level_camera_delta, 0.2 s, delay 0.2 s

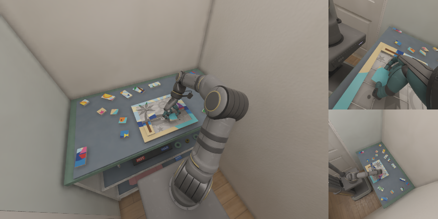R 47 528 414, 25 92 -31, -94 15 -32, 24, tips 13 14 91, 13 63 91, 5 38 53. Base. Camera 583, 0 74 67, 100 0 0

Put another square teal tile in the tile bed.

R503513482499485500485t500508498i501492498m500500500 B500500500
